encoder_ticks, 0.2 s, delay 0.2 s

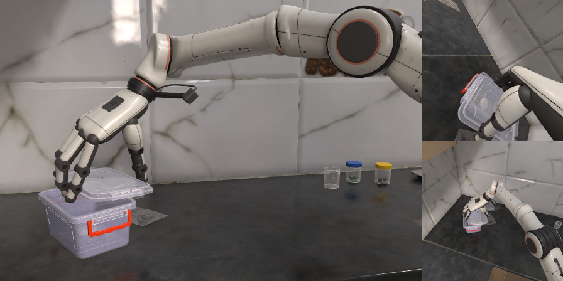R joints -42 55 44 15 79 -114, 560 613 118, 16 9 -98, -48 87 0, 136, tips 22 -15 175, 30 148 177, 6 146 178, -18 145 172, -40 141 149. Torso joints 502. Camera -310 578 395, 96 -20 -22, -21 -98 0
1574,2670,2552,2220,2945,749,136,22,-15,175,30,148,177,6,146,178,-18,145,172,-40,141,149,502

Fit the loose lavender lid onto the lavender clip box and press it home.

1546,2699,2499,2209,2944,791,126,21,-4,178,30,143,179,6,143,178,-18,143,173,-40,141,149,502
